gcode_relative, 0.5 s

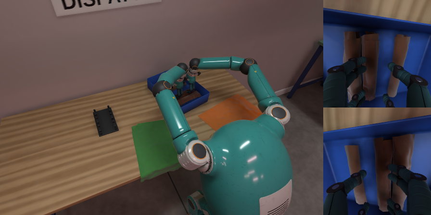R 639 -97 66, 23 2 -97, -96 -13 -23, 49, tips 0 -33 145, 12 33 147, -12 32 146. L 627 5 68, 23 3 -97, 96 14 23, 48, tips 0 33 145, 12 -32 147, -12 -32 146. Base. Camera -237 540 977, 62 -31 -72, -44 -90 1

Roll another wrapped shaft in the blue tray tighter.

T1 G91 G1 X2.9 Y0.5 Z-14.9 A0.2 B-0.4 C-0.1 S49.0
T2 G91 G1 X2.8 Y0.7 Z-15.0 A0.1 B-0.5 C0.0 S48.7
